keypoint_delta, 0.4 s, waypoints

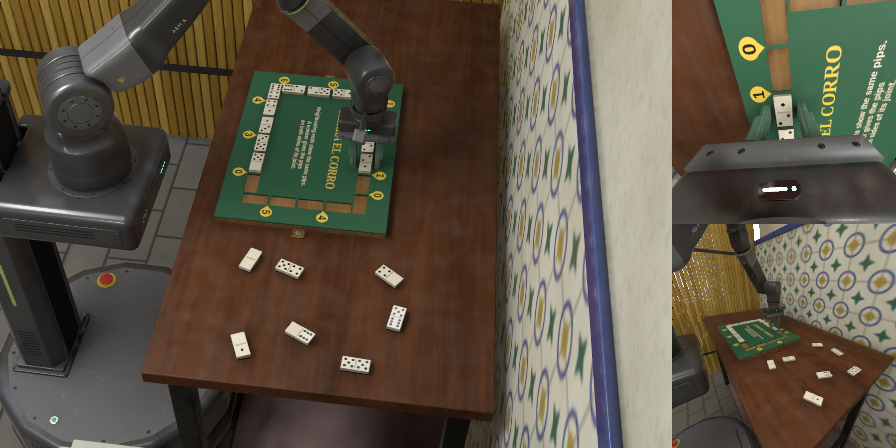R 79 1343 1356, 0 100 0, -99 0 12, 38. Base. Camera 1373, 1 75 66, 100 -1 0

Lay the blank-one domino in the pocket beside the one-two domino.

R498478496499501500499501500 B500500500
